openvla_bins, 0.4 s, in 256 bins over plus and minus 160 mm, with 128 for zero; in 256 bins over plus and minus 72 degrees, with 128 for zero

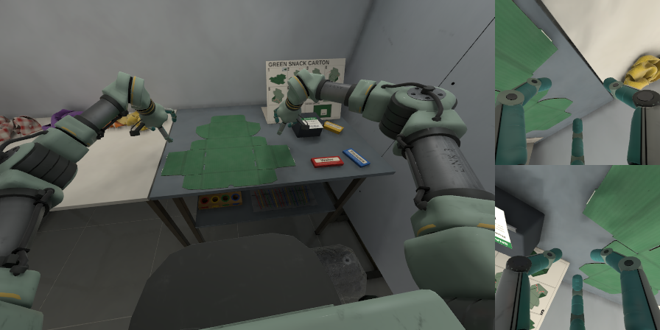R 155 -176 737, -6 28 96, -99 9 -9, 49, tips 0 -35 146, 27 16 147, -27 16 147. L -345 -151 695, -6 25 97, -100 -5 -5, 89, tips 0 53 147, 46 -26 147, -46 -26 147. Base. Head -8 46. Camera 1302, 0 -69 -72

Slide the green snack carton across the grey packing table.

128 128 128 128 128 128 76 128 131 128 126 127 128 130 127 128 128 127 129 128 128 126 161 128 128 128 128 128 128 128 128 128 128 128 128 128 128
